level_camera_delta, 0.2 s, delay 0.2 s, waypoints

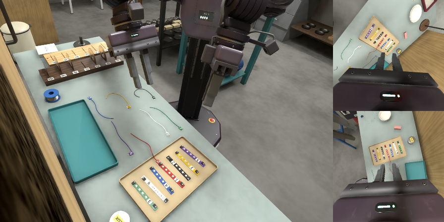R -26 316 425, 31 86 -41, -86 7 -51, 20. L 127 314 376, -18 92 -35, -14 -38 -92, 20. Camera 578, 7 69 72, 100 -10 0

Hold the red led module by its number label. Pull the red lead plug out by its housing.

R538508457483481495500 L481509461487547496500
